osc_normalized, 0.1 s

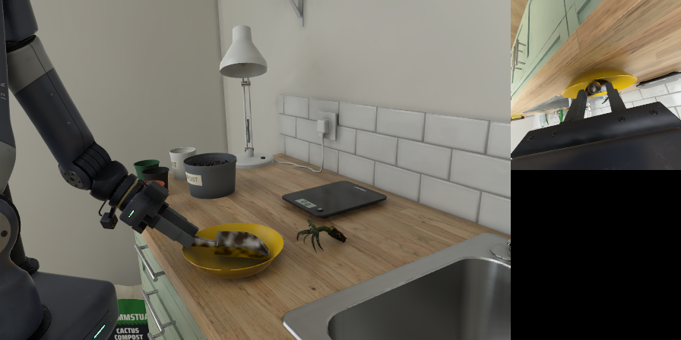R 263 259 56, 74 20 -64, -28 96 -3, 38. Camera 588 -352 377, -28 92 -28, 96 28 -5

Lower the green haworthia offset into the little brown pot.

[0.000, 0.000, 0.000, 0.000, 0.000, 0.000, 0.30]
